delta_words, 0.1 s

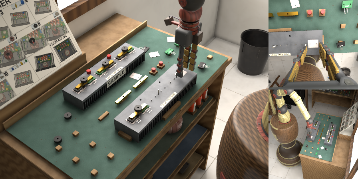R 168 795 998, 0 100 0, 61 0 79, 45. Base. Camera 890, -1 67 74, 100 2 0

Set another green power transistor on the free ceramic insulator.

R left 1 up 33 away 4 tipaway 0
